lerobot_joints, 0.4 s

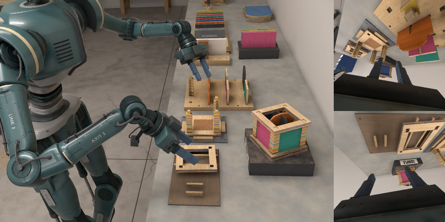R joints 30 38 -29 109 41 -71 14, 553 -197 131, 63 28 -73, -40 92 0, 82. L joints 18 58 -18 109 75 -60 -19, 497 277 130, 50 -47 -72, 68 73 0, 36. Torso joints 486. Base. Camera 759 -1009 758, -27 82 -51, 96 27 -6
{"right_j1.pos": 30.1, "right_j2.pos": 38.1, "right_j3.pos": -28.7, "right_j4.pos": 109.0, "right_j5.pos": 40.7, "right_j6.pos": -70.9, "right_j7.pos": 13.6, "right_grip.pos": 75, "left_j1.pos": 17.7, "left_j2.pos": 58.3, "left_j3.pos": -17.7, "left_j4.pos": 109.4, "left_j5.pos": 75.2, "left_j6.pos": -60.2, "left_j7.pos": -18.8, "left_grip.pos": 33, "t1.pos": 485.6, "forward.pos": 0.0, "left.pos": 0.0, "turn_left.pos": 0.0}

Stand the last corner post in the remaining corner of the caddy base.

{"right_j1.pos": 30.1, "right_j2.pos": 38.1, "right_j3.pos": -28.8, "right_j4.pos": 109.0, "right_j5.pos": 40.6, "right_j6.pos": -70.9, "right_j7.pos": 13.6, "right_grip.pos": 75, "left_j1.pos": 4.1, "left_j2.pos": 63.9, "left_j3.pos": -10.3, "left_j4.pos": 121.4, "left_j5.pos": 59.0, "left_j6.pos": -55.6, "left_j7.pos": 8.7, "left_grip.pos": 33, "t1.pos": 485.6, "forward.pos": 0.0, "left.pos": 0.0, "turn_left.pos": 0.0}
